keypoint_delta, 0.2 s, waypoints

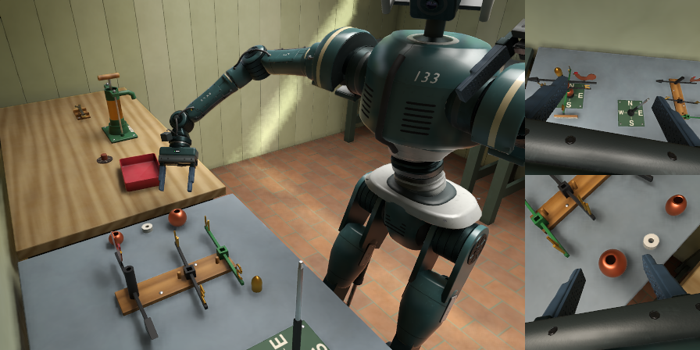R -264 653 1055, -5 71 -70, -100 1 7, 75. L 268 157 423, -71 63 -33, -39 4 92, 110. Base. Camera 761, 0 50 87, 100 0 0

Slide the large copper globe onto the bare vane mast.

R500522499496501499497500501 L500500500 B500500500
